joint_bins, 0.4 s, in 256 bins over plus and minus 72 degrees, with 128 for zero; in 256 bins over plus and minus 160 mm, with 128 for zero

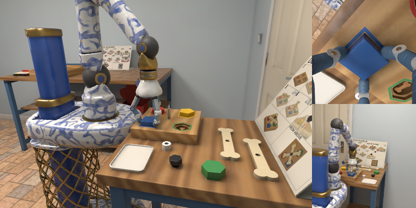R joints -49 -5 -65 141 -7 41 -26, 313 -83 57, 0 -1 -100, 96 27 0, 57, tips 0 -36 146, 31 18 146, -33 19 146. Torso joints 510. Base. Camera 524 -727 336, -26 91 -31, 96 27 -2

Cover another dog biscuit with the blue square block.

128 129 127 128 129 127 127 120 128 117 130 140 135 130 115 136 130 128 128 128 128
